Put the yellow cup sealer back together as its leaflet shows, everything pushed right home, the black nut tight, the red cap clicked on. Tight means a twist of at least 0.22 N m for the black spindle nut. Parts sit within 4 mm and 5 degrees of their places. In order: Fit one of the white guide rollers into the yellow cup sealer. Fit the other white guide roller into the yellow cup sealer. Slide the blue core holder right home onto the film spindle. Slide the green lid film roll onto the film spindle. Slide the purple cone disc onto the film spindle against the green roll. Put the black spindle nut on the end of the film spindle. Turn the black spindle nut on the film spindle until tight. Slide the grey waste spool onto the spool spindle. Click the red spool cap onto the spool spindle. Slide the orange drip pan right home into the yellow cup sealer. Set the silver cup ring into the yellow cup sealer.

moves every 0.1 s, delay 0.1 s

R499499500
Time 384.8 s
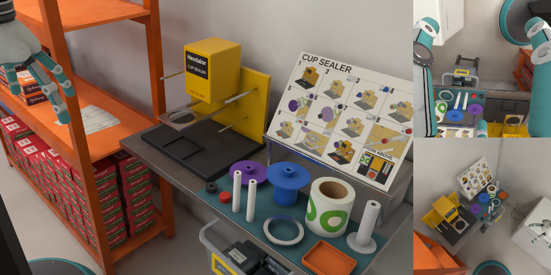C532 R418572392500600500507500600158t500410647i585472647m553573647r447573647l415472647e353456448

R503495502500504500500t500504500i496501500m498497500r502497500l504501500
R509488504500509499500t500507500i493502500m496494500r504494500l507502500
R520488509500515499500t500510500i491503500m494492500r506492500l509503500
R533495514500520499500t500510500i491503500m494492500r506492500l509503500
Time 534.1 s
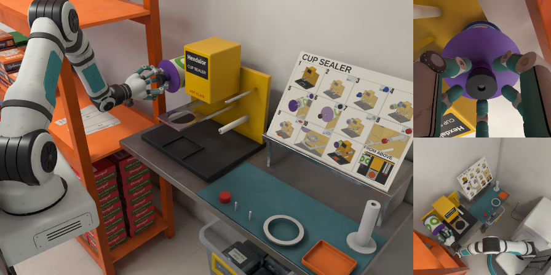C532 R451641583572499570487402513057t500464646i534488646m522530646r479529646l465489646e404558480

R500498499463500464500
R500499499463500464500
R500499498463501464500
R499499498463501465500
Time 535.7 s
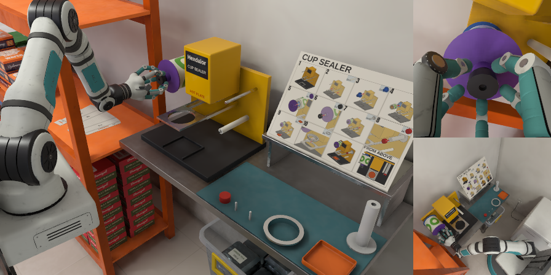C532 R451641583572500570460582542052t500466647i532489646m520527647r480527646l468490646e404558480

Rt500506500i495502500m497496500r506492500l510503500
Rt500505500i501500500m497496500r503496500l504501500
R500498499t500501500i498501500m499498500r500499500l501500500
Rt500509496i487504494m492489494r506491494l510503495
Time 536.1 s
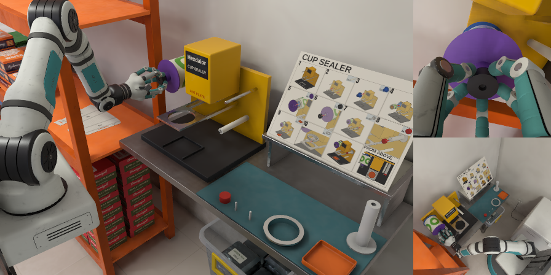C532 R451641583572500570460582542038t500473647i528491647m516522647r484522647l475492647e403558480

Rt500516492i476508488m486481488r513482488l520507489
Rt500521488i471509482m482475482r517476483l527509483
Ri472509483m483476483l526509484
R499498499509500508500l525508485
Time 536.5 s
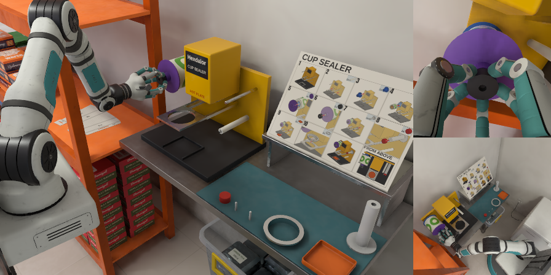C532 R452641583572500569460582542035t500475646i525492646m515521647r485521646l476492646e404558480

R499498498524500522500
R499498498534499532500
R499498499537499535500
R499498499538500536500
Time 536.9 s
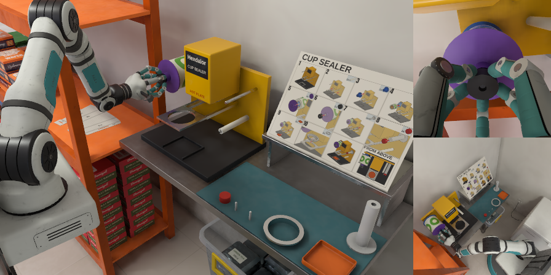C532 R452641583572500570437542565035t500475646i525492646m515521646r486521646l477492646e404558480

R499498499538500536500
R499498499538500536500
R499498499538499535500
R499498499538499535500
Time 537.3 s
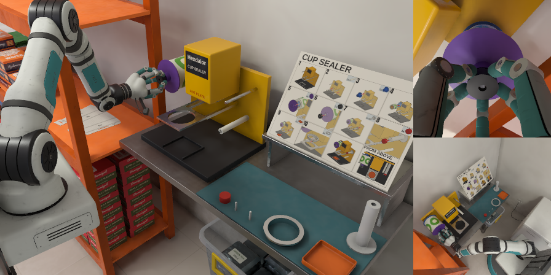C532 R452641583572500569435464567035t500475646i525492646m515520646r486521646l477492646e404558480

R499498499537500536500
R499498499537500536500
R499498499538499535500i473508484r515478484l524510485
R499498499538499535500
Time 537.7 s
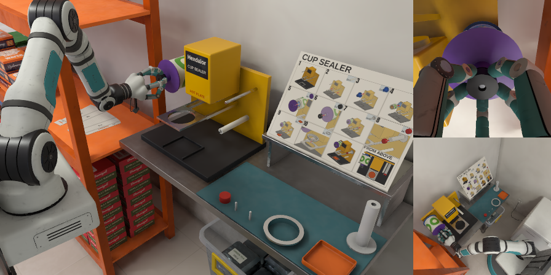C532 R452641583572500569472409529035t500475646i525492646m515520646r486521646l476492646e404558480

R499498499538500535500
R499498499538500535500
R499498499538499536500
R499497499538499536500
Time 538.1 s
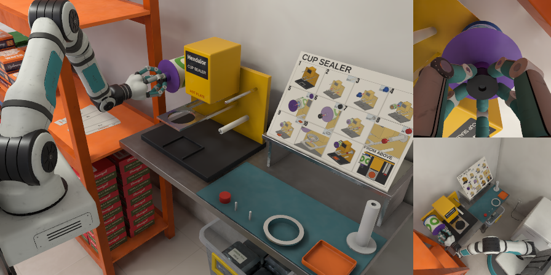C532 R452641583572500569525407473035t500475646i525492646m515521646r485521646l476492646e404558480

R499497499537500535500
R499497499537500535500
R499497499538500535500
R499497499538500535500
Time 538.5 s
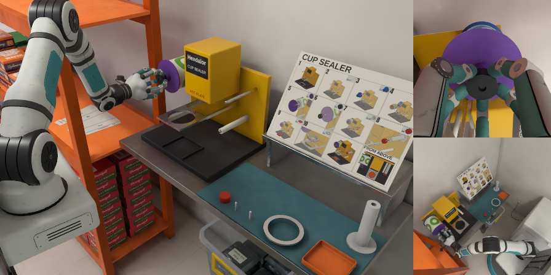C532 R452641583572500570564460434035t500475646i525492646m515521646r485521646l476492646e404558480

R499497498538500536500
R499497498538499536500
R499498498538500535500
R499498498538500535500
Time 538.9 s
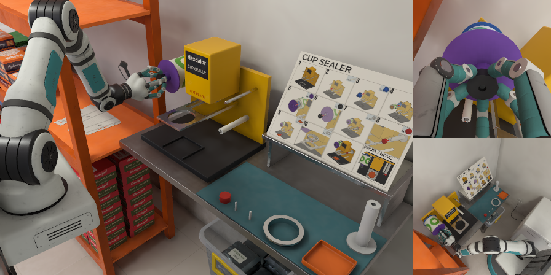C532 R452641583572500570565537434035t500475646i525492646m515521646r485521646l476493646e404558480

R499498498538500535500
R500498498537500536500m484476483r515476484
R500498498537499536500
R499498498538500535500
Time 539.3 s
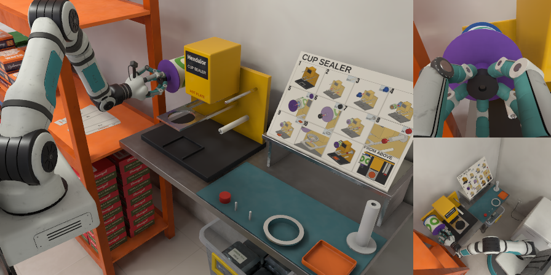C532 R452641583572500570527592472035t500475646i525492646m515521646r485521646l476493646e404558480

R499498498534500532500
R499498498520500519500
R499498498507500506500
hold
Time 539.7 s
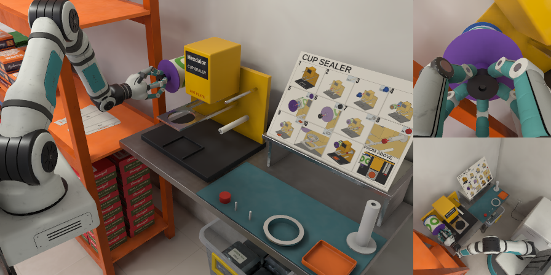C532 R452641583572500569490599510035t500475646i525492646m515521646r486521646l476493646e404558480

hold
Rt500514493i480506490m488482489r511483490l518506490
Rt500504499i494502498m496494498r503495498l506502498
Rt500499500i501500500m500500501r500501500l499500500
Rm500500499
Rt500499499m500500499r500500499
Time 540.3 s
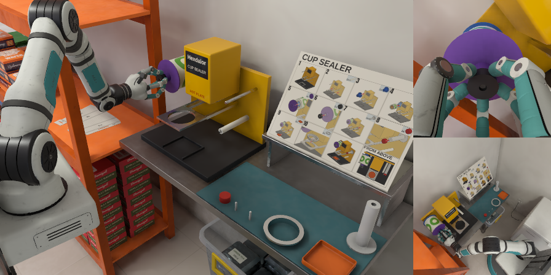C532 R452641583572500570490599511039t500474647i527492647m516522648r485523647l475492646e404558480

Ri500500499m500500499r499500500l499500500
Rt500497499i502499499m501502499r498502499l497499499
Rt500493500i506497499m504506499r495505500l493497500
Rt500492501i508496500m506508499r494506500l492497500
Rt500494501i506498501m504505500
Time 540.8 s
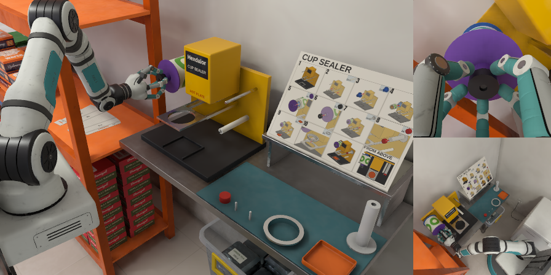C532 R451641583572499570490599511048t500468646i531490646m519526646r482526646l471491646e404558480

Ri503499501l496499501
Rt500498500
R500499499496500497500
R500499499483500484500
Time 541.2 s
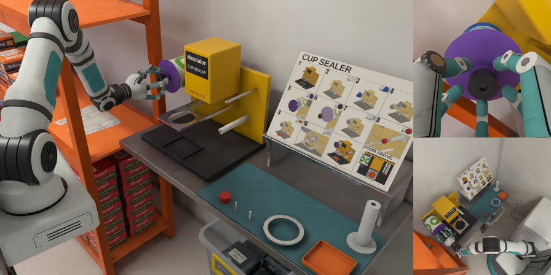C532 R452641583572500570491599510058t500464646i535488647m522530646r478530646l465489647e404558480

R500498498470500471500
R500499498465500466500
R500499498464500465500
R500498499463501465500
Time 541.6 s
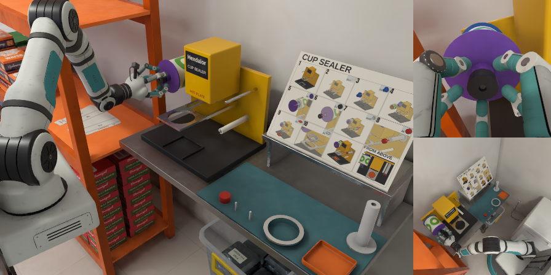C532 R452641583572500570533589467058t500463646i535488647m522530646r478530646l465489647e404558480

R500498499463501465500
R499499499464500465500
R500499498464500465500
R500498498463500465500
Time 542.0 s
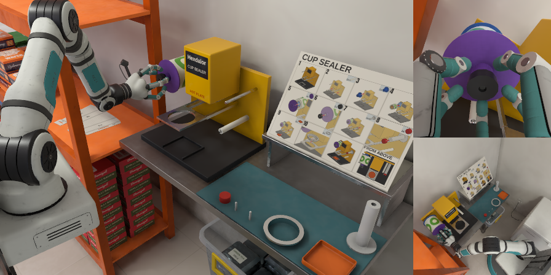C532 R452641583572500569566530432058t500463646i535488647m522530646r478530646l465489647e404558480

R500498498463500465500
R500499498464500465500
R500499499464500465500
R500499499464500465500
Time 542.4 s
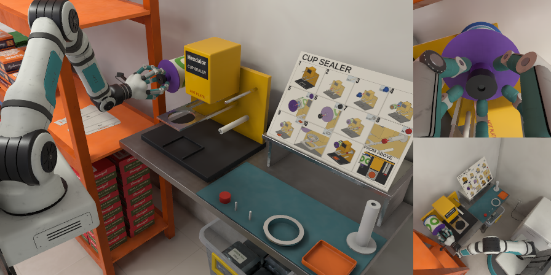C532 R452641583572499570562455436058t500463646i535488647m522530646r478530646l465489647e404558480

R500498498464501465500
R499498498463501465500
R499498499463500465500
R500499499464500465500
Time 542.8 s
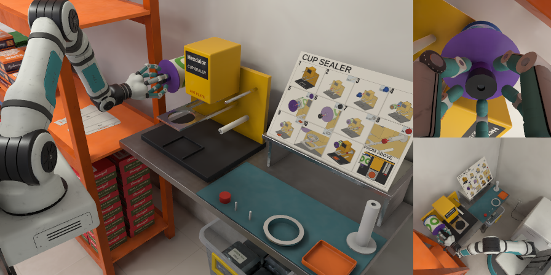C532 R452641583572500569522405477058t500463646i535488647m522530646r478530646l465489647e404558480

R500499498464500465500
R500499498463501465500
R500498498464501465500
R499498499464500465500
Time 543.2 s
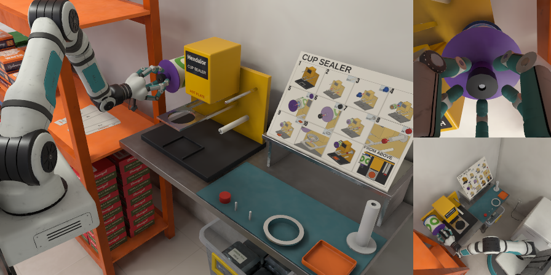C532 R452641583572499569469410531058t500463646i535488647m522530646r478530646l465489647e404558480

R500499499463500465500
R500499499464501465500
R500499498464501465500t500502500i498501500m499499500r501499500l502500500
R499499498464500465500i496501499m498498500r502498500l504501499
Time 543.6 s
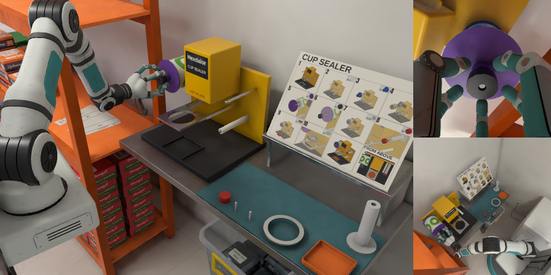C532 R452641583572499570434467568058t500463646i535488647m522530646r478530646l465489647e404558480

R500498498464500465500t500509497i487504495m493490496r508490496l513504495
R500498499464501465500t500501500i499500500m499499500r501499500l501500500
R500498499467501469500r499501501l497499501
R499499499480500481500i506498502
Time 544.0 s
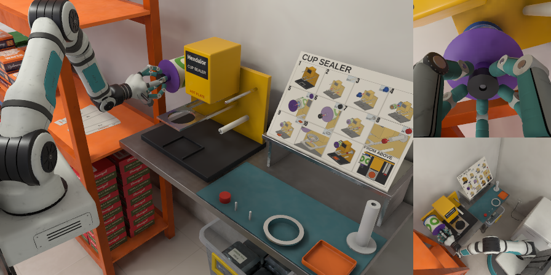C532 R452641583572499570437541566047t500468645i529490645m518525645r482525645l472491645e404558480

hold
R500499498i501500500
Rt500501500i498501500m500499500r501498500l501501500
Rt500505500i495502500m497496500r503495500l505502500
Rt500508500i492503500m495493500r505493500l508503500
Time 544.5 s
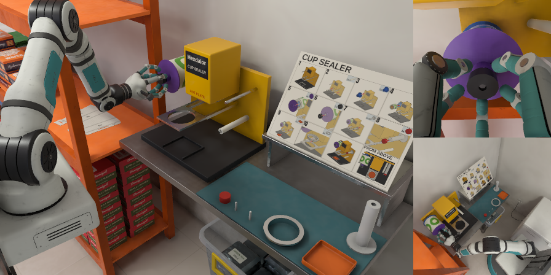C532 R452641583572500570442555560052t500466646i533489646m520528646r480528647l467489646e404558480

Rt500510500i490503500m494492500r506492500l510503500
Rt500504500i496501500m498497500r503496500l505501500
Rt500499500i501500500m501501500
Rt500508496i489504494m493490494r507490494l511503494
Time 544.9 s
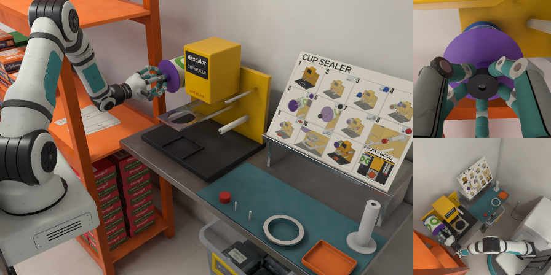C532 R452641583572500570442555560039t500473647i526491647m516523647r484522647l475492647e404558480

Rt500516492i479507488m487482489r513482488l520506489
R500499499504500503500i479507489r512483489
R499499498517500516500r512484490
R499498498530500530500m489484491
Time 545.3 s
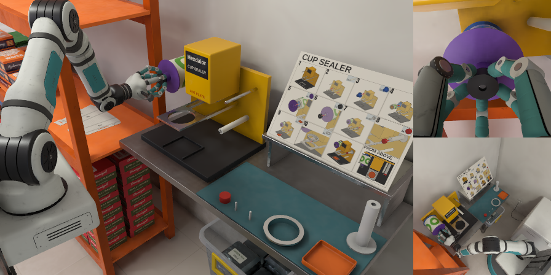C532 R452641583572499570439548563035t500474646i525491646m515521646r485520646l476493646e404558480

R499498498536500535500t500515493i480508490m488483490r512483489l519506490
R499499498537500535500t500517492i477508488m487481488r514481487l522506488
R499499498537500535500t500519490i474509485m485478486r515479485l524507486
R499499498538499535500t500520490m484478485r516478484l526507485
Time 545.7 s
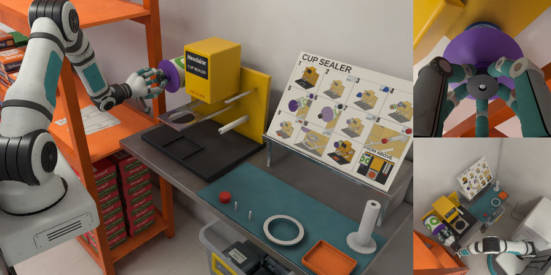C532 R452641583572500569433475570035t500474646i525491646m515521646r486520646l476493646e404558480

R499499499538499535500i474510485
R499498499537499536500m485478485
R499498499537499536500
R499498499537500535500
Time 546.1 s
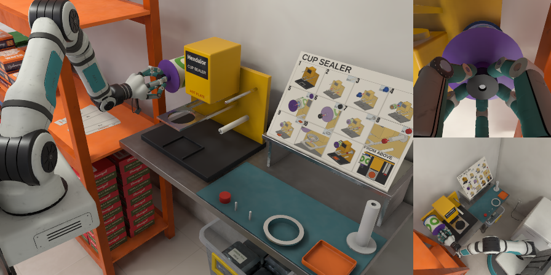C532 R452641583572500570465414536035t500474646i525491646m515521646r485520646l476493646e404558480

R499498499537500535500
R499498499538499535500
R499498499538499535500
R499498499537499535500
